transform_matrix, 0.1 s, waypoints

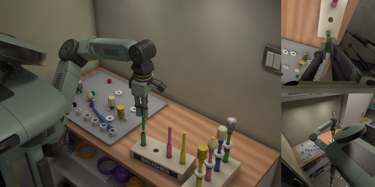R 517 -184 206, 0 0 -100, -95 -31 0, 8. Base. Camera -240 -874 993, 60 56 -57, 67 -74 -2
matrix: 0.309 -0.951 -0.003 0.517 -0.951 -0.309 0.005 -0.184 -0.005 0.002 -1.000 0.206; gripper: 0.008
base: 0.000 0.000 0.000

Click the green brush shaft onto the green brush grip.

matrix: 0.308 -0.951 -0.003 0.518 -0.951 -0.308 0.004 -0.184 -0.004 0.002 -1.000 0.206; gripper: 0.000
